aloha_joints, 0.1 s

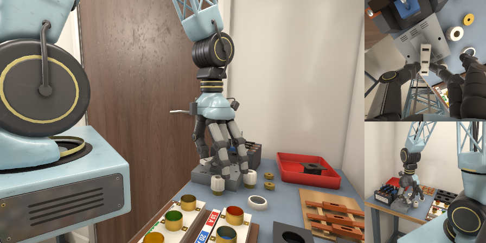R joints -15 10 -14 143 4 27 89, 436 7 76, 0 -1 -100, -2 -100 1, 16, tips 0 -22 175, 30 92 177, 0 17 178, -30 92 177. Torso joints 480. Camera 88 -397 264, 53 83 -17, 84 -54 0
[-0.260, 0.180, -0.247, 2.495, 0.063, 0.478, 1.556, 0.10, 0.000, -0.022, 0.175, 0.030, 0.092, 0.177, 0.000, 0.017, 0.178, -0.030, 0.092, 0.177, 0.480]

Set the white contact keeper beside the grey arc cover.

[-0.275, 0.182, -0.253, 2.493, 0.046, 0.478, 1.583, 0.00, 0.000, -0.006, 0.169, 0.030, 0.093, 0.177, 0.000, -0.009, 0.166, -0.030, 0.093, 0.176, 0.480]
